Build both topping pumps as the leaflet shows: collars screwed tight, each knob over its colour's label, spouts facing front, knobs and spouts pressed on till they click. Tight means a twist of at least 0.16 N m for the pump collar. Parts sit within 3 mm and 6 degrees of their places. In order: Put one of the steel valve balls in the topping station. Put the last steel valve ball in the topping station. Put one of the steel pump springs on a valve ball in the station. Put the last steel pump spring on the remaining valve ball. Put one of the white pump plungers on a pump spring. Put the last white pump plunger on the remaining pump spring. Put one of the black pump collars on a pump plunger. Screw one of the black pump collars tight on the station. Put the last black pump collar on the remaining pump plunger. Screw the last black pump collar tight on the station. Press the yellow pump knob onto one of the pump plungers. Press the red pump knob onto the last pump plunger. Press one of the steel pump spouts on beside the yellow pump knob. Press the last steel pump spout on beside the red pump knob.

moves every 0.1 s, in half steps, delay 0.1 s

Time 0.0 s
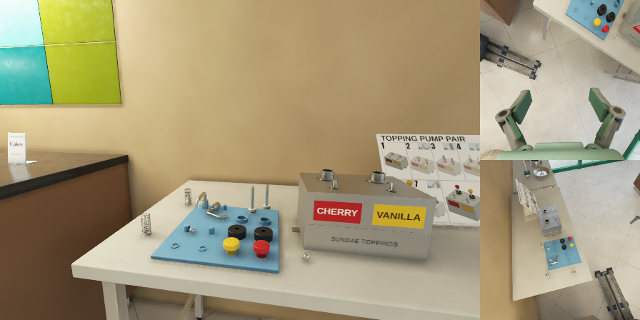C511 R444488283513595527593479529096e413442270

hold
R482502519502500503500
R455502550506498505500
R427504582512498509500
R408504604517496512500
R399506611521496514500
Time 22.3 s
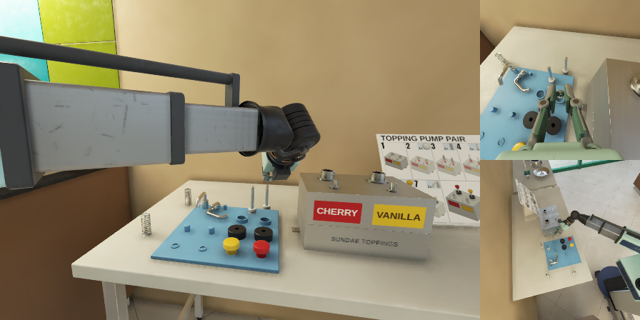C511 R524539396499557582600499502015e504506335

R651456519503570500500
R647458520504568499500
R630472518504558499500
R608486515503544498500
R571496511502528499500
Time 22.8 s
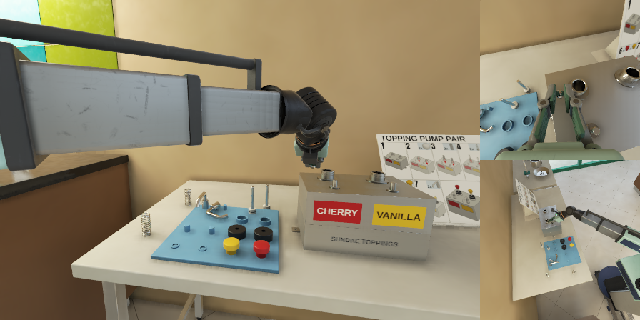C511 R553531399534556576591500459015e513500342

hold
hold
hold
hold
hold
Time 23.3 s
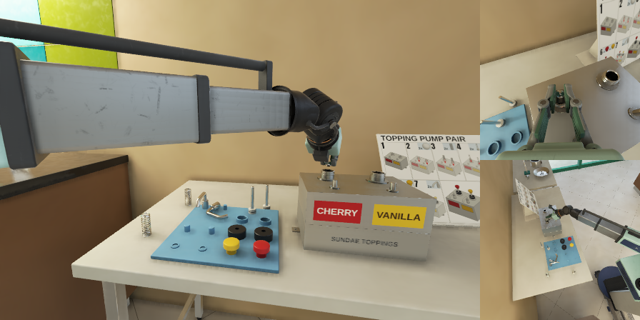C511 R562530400543555571585500448015e516499346

R500510500
R500518500500500500517
R500518500
hold
hold
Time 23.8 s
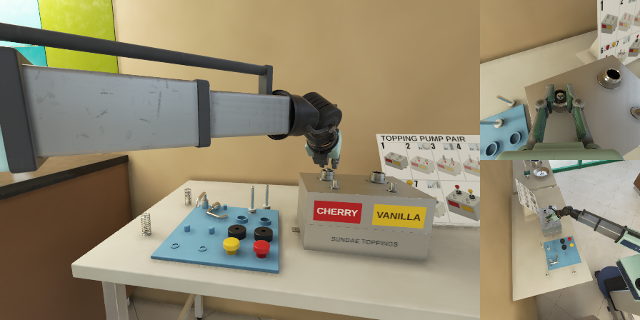C511 R562532400544555571585500448030e516501346

hold
hold
hold
hold
hold
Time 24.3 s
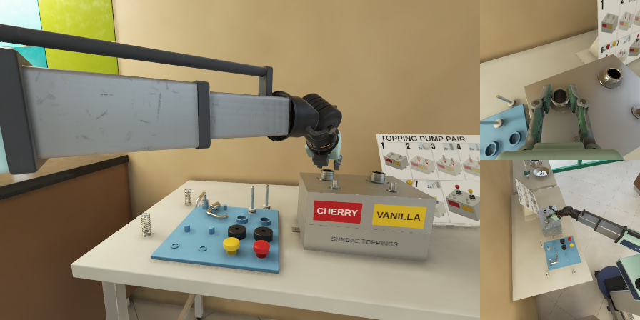C511 R562533400543555571585500448032e516502346

R470482498500496500518
R439466496500492500500
R403472509500488500500
R383490525500484500500
R372514541500482500500
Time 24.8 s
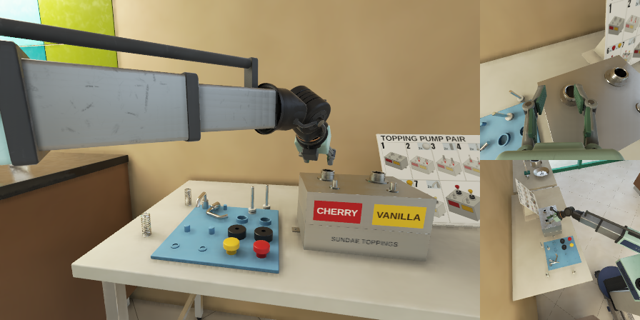C511 R552529401541555573587500451050e511499345

R367528550498480501500
R365534551498480501500
R365538554498480501500
R365538554500480500500
R366538553500478500500
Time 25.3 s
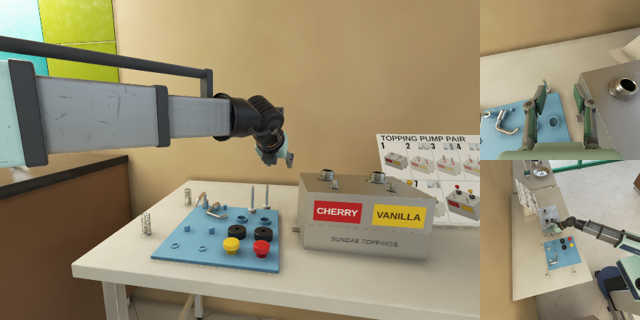C511 R527535410531556577593500463050e492502350

R366538553500478500500
R366538553498478501500
R365538554498480501500
R365538554498480501500
R365538554500480500500
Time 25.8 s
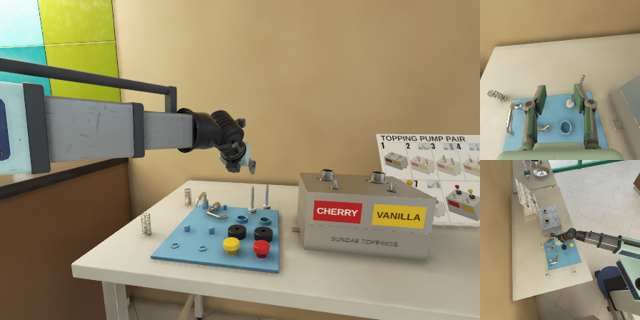C511 R500542421520556580597500476050e474508356

R366538553500478500500
R366538553500478500500
R365538551498478501500
R365538551498480501500
R368538551498480501500
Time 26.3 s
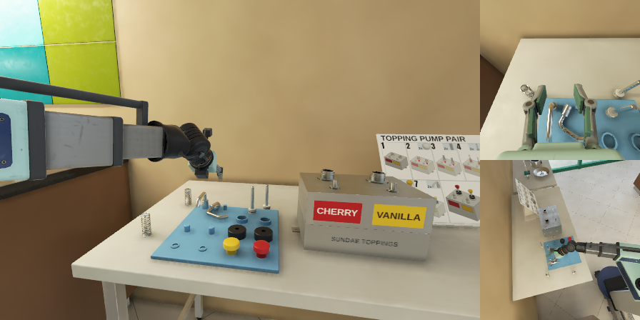C511 R474550431509556582599499490050e457514363

R384532546500484500500
R403528537500488500500
R436518525
hold
hold
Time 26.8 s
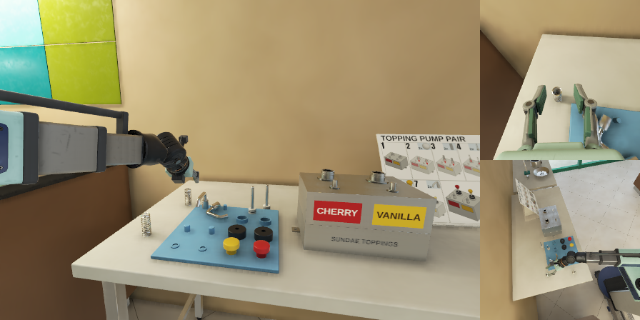C511 R454555439502557582600499498050e443519370

hold
hold
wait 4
R499520506498498501500
R500538513
R499554518
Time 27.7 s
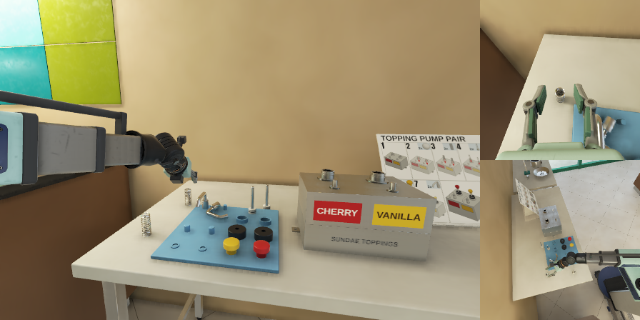C511 R454556439501557582600500499050e442520371

R497558520
R498550517
R498540514
R499526508
hold
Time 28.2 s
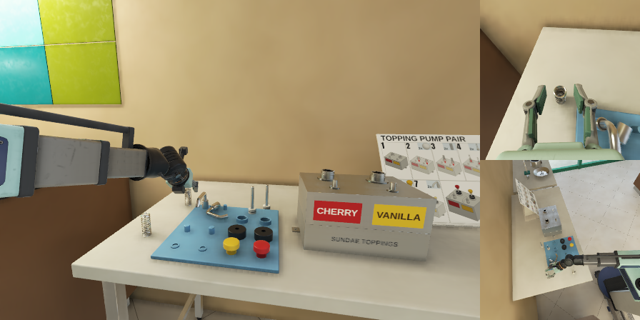C511 R453566443500557582600500500050e442528374

hold
R500502500500500500470
hold
R500500500
hold
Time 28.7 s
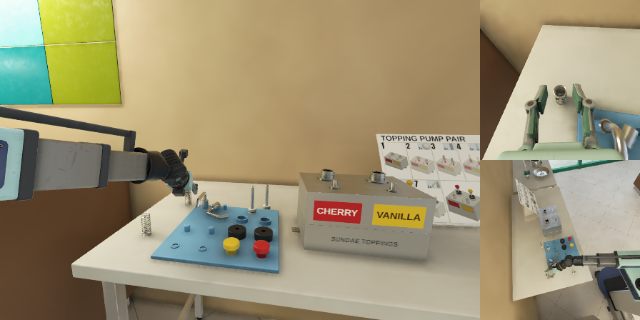C511 R453567443500557582600500500037e442530375

hold
hold
R500468500500500500495
R506440498
R531420488500502500500
R564420478501506502500
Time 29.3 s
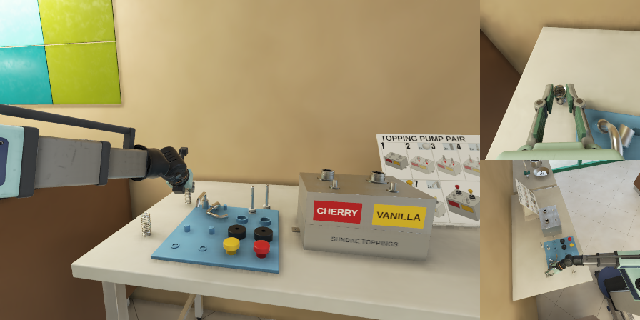C511 R453564443500557582600500500023e442527375

R597428468501510502500
R616438461501514502500
R627444458500516500500
R631450457500516500500
R633450456499518498500
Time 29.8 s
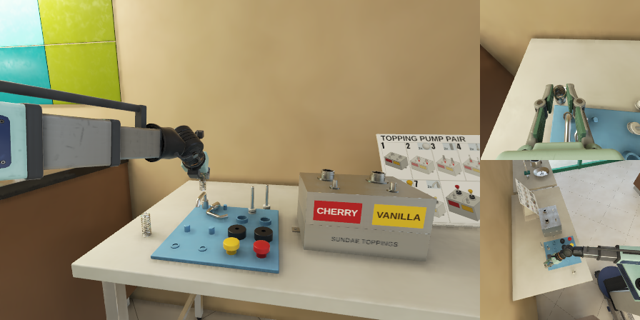C511 R470550438505557582600501493023e454515370

R634452455500518500500
R634450455500518500500
R634450455502518499500
R634450455502518499500
R634450455499518498500
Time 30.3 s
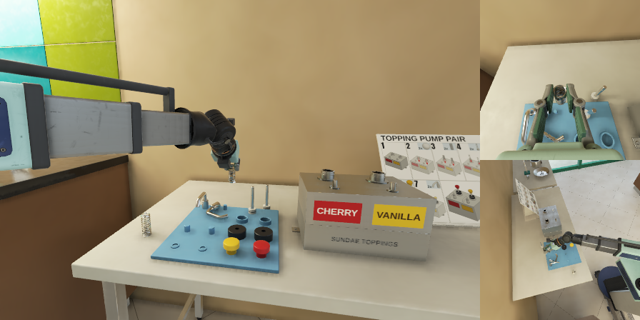C511 R496540429514557581598501482023e472507364

R634452455499518498500
R633452456500516500500
R633452456500516500500
R634450455500518500500
R634450455500518500500
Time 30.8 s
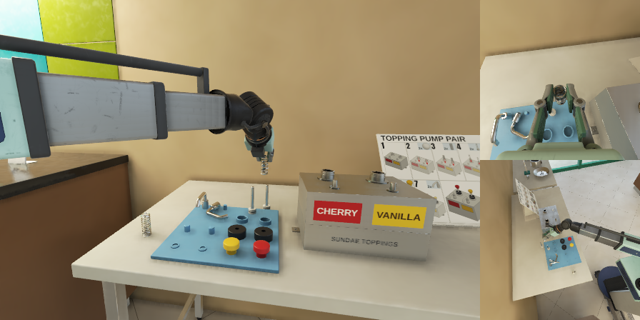C511 R522531420523557579596501471023e491499358

R634450455500518500500
R634452455500518500500
R634450455499518498500
R631452454499518498500
R634450455500518497500
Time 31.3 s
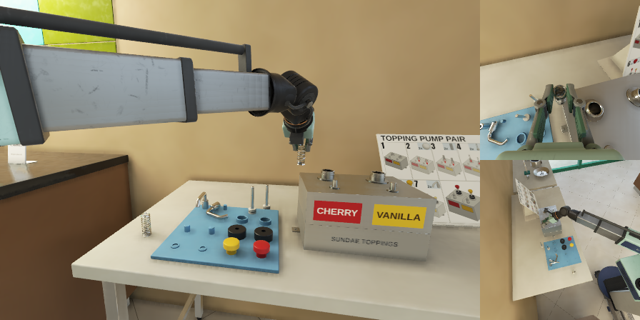C511 R549521411532557575592501460023e510490354

R634450455502518499500
R634452455502518499500
R636458453500518500500
R633470453500516500500
R623504456500516500500
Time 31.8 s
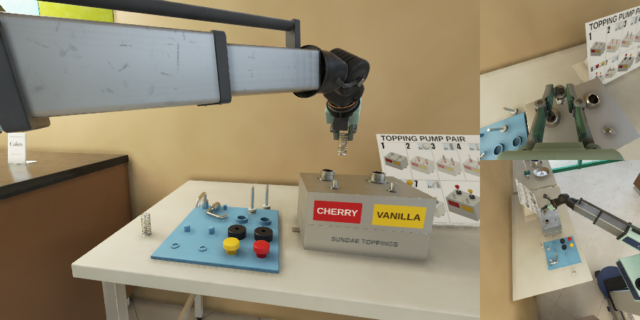C511 R575512403541557571586500450023e530482349

R605542462500516500500
R572568475500514500500
R540574487499512498500
R515556493
R503532498
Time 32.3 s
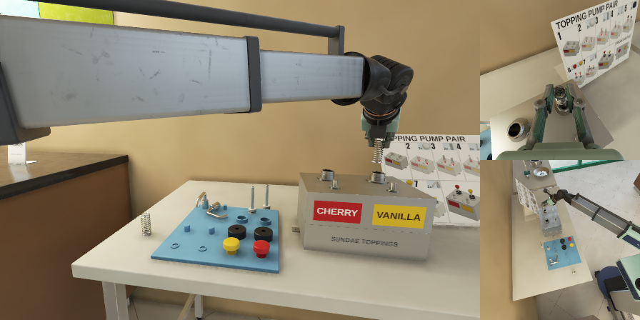C511 R593518396548557567581501442023e544488346

hold
R500506500
hold
hold
hold
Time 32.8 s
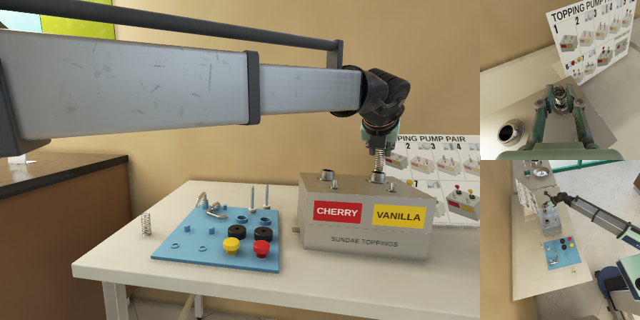C511 R594522396549557566580500440023e544491347

R499500496
R497502492
R497508492
R499514496
R500520497
R500524500
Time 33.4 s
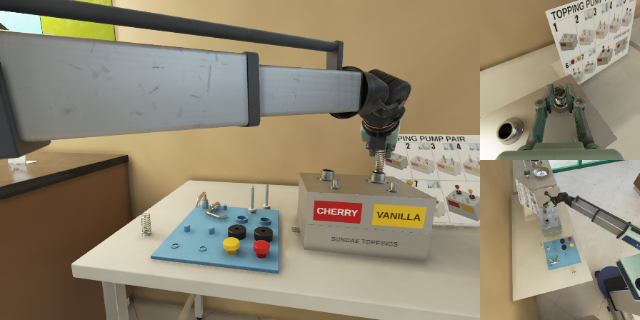C511 R594523395549557566580500440023e544492346

R500532500
R500538500
R500540500
R500536500500500500519
R500524500
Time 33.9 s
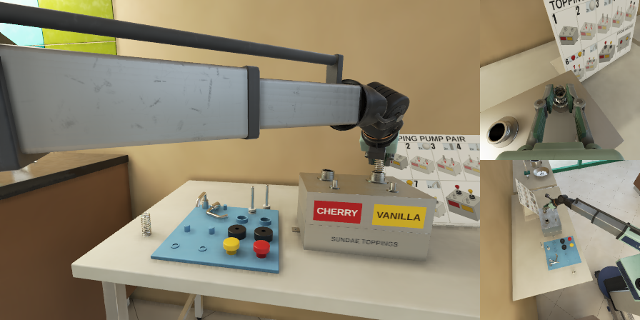C511 R594530395549557566580500440023e544498346

hold
hold
hold
hold
hold
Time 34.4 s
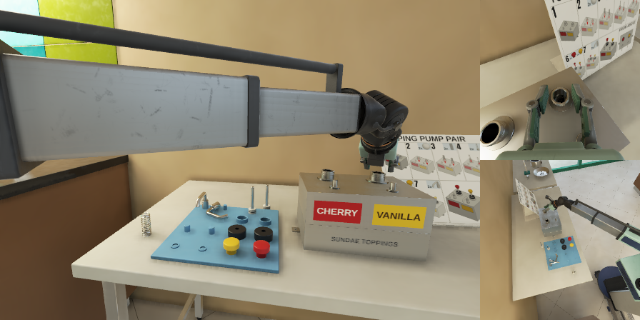C511 R594532395549557566580500440042e544500346

hold
hold
R469480489500494500508
R436462479500486500500
R396462474500478500500
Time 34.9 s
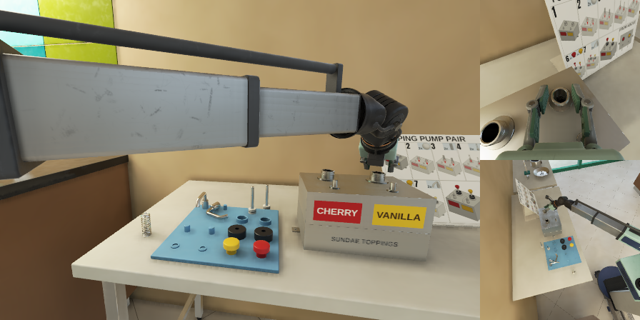C511 R593532395549557566580500441044e543500345

R372476478500472500500
R356500487500468500500
R350512492498468501500
R348520493498466501500
R348522493498466501500
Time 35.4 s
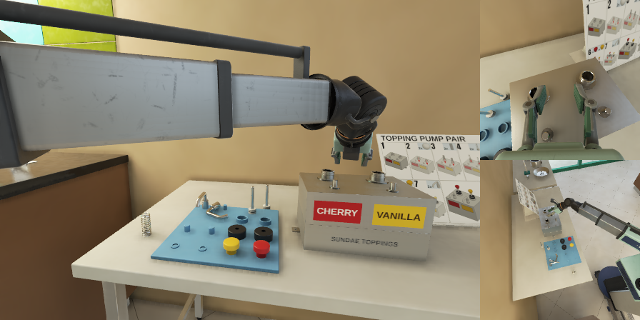C511 R569528391537558573590500455050e527497337

R348522493500466500500
R347522495500466500500
R347522495498466501500
R347522495498466501500
R348522493498466501500
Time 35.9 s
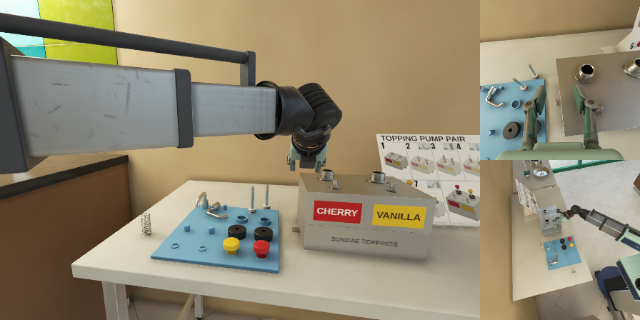C511 R540533390520558579597499476050e507500332

R347524495498466501500
R348524493498466501500
R347524492498466501500
R347522492498466501500
R347522492500466500500
